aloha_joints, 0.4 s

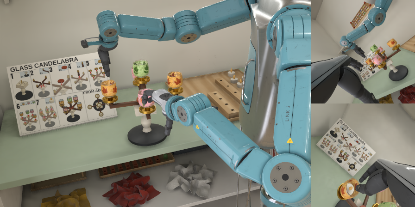R joints 73 -1 -48 51 7 -110 90, 617 -155 293, 0 0 -100, 43 -91 0, 3, tips 15 33 125, 16 58 126, 6 44 66. L joints 4 46 -24 134 45 -35 -2, 389 107 254, 38 -42 -83, -55 61 -56, 96, tips 15 12 123, 21 -106 124, 4 -106 125. Torso joints 418. Base. Camera 195 1049 763, 18 -88 -44, -98 -17 -8
[0.063, 0.800, -0.421, 2.335, 0.783, -0.605, -0.028, 1.00, 0.015, 0.012, 0.123, 0.021, -0.106, 0.124, 0.004, -0.106, 0.125, 1.270, -0.010, -0.837, 0.891, 0.127, -1.915, 1.570, 0.03, 0.015, 0.033, 0.125, 0.016, 0.058, 0.126, 0.006, 0.044, 0.066, 0.418, 0.000, 0.000, 0.000]

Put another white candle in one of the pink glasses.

[0.060, 0.799, -0.423, 2.332, 0.782, -0.601, -0.032, 1.00, 0.015, 0.012, 0.123, 0.021, -0.106, 0.124, 0.004, -0.106, 0.125, 1.354, 0.292, -1.046, 1.294, 0.485, -2.010, 1.594, 0.09, 0.015, 0.030, 0.124, 0.015, 0.065, 0.126, 0.006, 0.042, 0.071, 0.420, 0.000, 0.000, 0.000]
